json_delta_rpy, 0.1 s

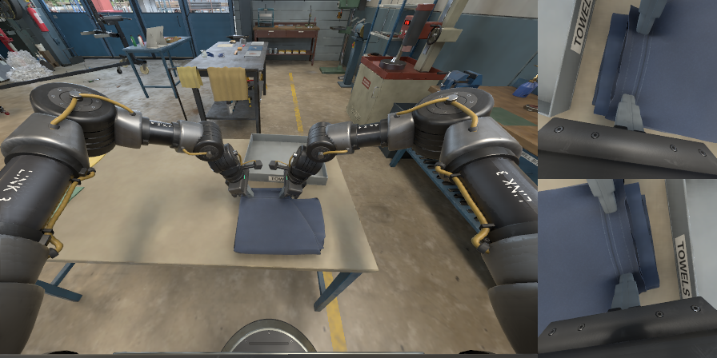R 576 -52 874, 15 30 -94, 99 -3 15, 0. L 580 72 874, 12 -31 -94, -99 3 -14, 0. Base. Head 0 45. Camera 130 0 1405, 71 0 -71, 0 -100 0

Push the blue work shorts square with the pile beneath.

{"right": {"position": {"x": 2.3, "y": 0.0, "z": -0.2}}, "left": {"position": {"x": 2.4, "y": 0.1, "z": -0.1}}}
